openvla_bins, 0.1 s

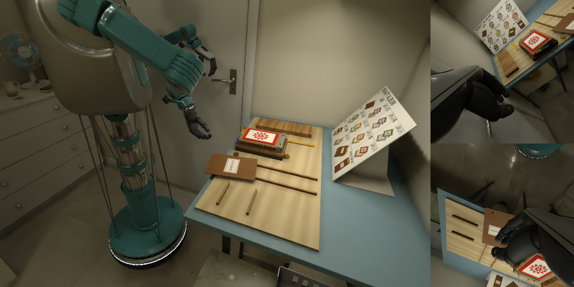R -31 -42 813, 72 46 -51, -4 77 64, 14, tips 15 33 124, 21 61 125, 4 63 125. L -43 -373 1146, 0 85 52, -95 -16 26, 16, tips 16 -31 124, 21 -62 125, 4 -62 125. Base. Camera 540, -1 -85 -52

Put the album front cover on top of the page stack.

124 143 136 121 126 124 49 128 128 128 128 128 128 128 128 128 128 128 128 128 128 128 42 128 128 128 128 128 128 128 128 128 128 128 128
